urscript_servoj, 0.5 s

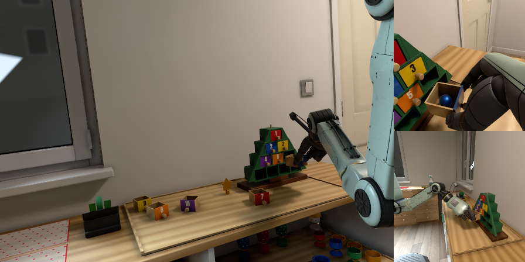R joints 84 6 115 -9 -70 64, 145 -592 129, 45 -45 -77, -72 -70 -1, 29, tips 19 23 148, 19 89 150, 8 54 76, -13 52 68. Torso joints 618. Base. Camera 372 508 391, 16 -98 -10, -98 -15 -10
servoj([1.4692, 0.1094, 2.0011, -0.1639, -1.2240, 1.1213])
rq_move(190)
set_thumb([0.019, 0.023, 0.148])
set_index([0.019, 0.089, 0.150])
set_middle([0.008, 0.054, 0.076])
set_ring([-0.013, 0.052, 0.068])
set_torso([0.618])
set_base([0.000, 0.000, 0.0000])

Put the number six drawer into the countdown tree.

servoj([1.4065, 0.2009, 1.8917, -0.3831, -1.2733, 1.3564])
rq_move(223)
set_thumb([0.022, 0.062, 0.136])
set_index([0.025, 0.050, 0.137])
set_middle([0.008, 0.055, 0.076])
set_base([0.000, 0.000, 0.0001])
